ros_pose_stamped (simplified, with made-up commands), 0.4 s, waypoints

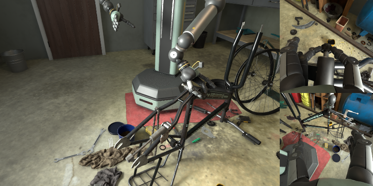R 344 -121 759, 26 84 -47, 97 -22 12, 126, tips 0 -75 145, 23 74 147, 0 74 147, -23 74 147. L 574 524 545, 19 74 -64, 97 -24 1, 24, tips 0 22 145, 23 -78 145, 0 -20 146, -23 -78 145. Camera 1340 685 1002, -70 -49 -53, -56 83 -2
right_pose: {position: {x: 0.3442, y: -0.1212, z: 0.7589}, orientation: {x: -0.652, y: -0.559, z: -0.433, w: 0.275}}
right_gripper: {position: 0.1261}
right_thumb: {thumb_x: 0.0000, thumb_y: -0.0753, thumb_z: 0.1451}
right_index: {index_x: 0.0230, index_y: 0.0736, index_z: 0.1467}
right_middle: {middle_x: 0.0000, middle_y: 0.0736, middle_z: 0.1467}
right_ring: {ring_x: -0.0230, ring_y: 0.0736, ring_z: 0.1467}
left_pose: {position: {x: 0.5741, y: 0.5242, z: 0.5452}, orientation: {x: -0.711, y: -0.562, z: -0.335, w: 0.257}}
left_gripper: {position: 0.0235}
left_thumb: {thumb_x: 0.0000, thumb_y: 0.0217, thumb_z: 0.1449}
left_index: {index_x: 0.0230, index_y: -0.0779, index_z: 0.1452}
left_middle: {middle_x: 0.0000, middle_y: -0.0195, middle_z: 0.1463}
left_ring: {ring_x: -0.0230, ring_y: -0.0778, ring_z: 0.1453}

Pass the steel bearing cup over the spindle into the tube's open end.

right_pose: {position: {x: 0.3442, y: -0.1214, z: 0.7588}, orientation: {x: -0.652, y: -0.559, z: -0.433, w: 0.275}}
left_pose: {position: {x: 0.5743, y: 0.5238, z: 0.5457}, orientation: {x: -0.723, y: -0.569, z: -0.309, w: 0.241}}
left_gripper: {position: 0.0080}
left_thumb: {thumb_x: 0.0000, thumb_y: 0.0076, thumb_z: 0.1401}
left_index: {index_x: 0.0230, index_y: -0.0779, index_z: 0.1454}
left_middle: {middle_x: 0.0000, middle_y: 0.0026, middle_z: 0.1371}
left_ring: {ring_x: -0.0230, ring_y: -0.0778, ring_z: 0.1455}
